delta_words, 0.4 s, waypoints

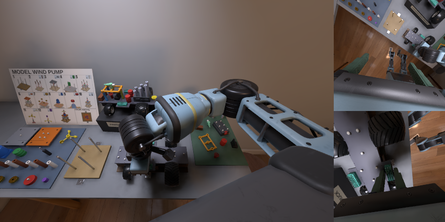R -76 450 166, -1 100 0, 0 0 -100, 25. L -298 71 80, 0 100 0, 94 0 34, 110. Base. Head -20 45. Camera 535, 0 71 71, 100 0 0

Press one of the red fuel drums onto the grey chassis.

R up 5 tipaway 0 open 6 L right 0 B500500500
